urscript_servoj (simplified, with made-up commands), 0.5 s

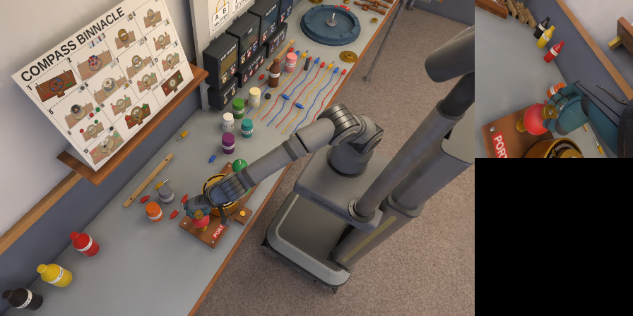R joints -72 38 -12 79 -23 35 53, 364 488 138, 0 0 -100, 89 46 0, 20, tips 8 22 104, 20 55 105, 5 55 105. Torso joints 527. Base. Camera 66 742 1069, 29 -45 -85, -83 -56 1
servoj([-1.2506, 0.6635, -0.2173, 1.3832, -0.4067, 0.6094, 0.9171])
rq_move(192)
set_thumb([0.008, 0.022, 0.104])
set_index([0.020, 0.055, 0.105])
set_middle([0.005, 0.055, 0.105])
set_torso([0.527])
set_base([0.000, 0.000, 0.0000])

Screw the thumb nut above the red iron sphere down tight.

servoj([-1.3167, 0.7172, -0.2709, 1.3021, -0.4541, 0.7540, 1.1573])
rq_move(239)
set_thumb([0.019, 0.046, 0.095])
set_index([0.018, 0.044, 0.101])
set_middle([0.005, 0.044, 0.101])
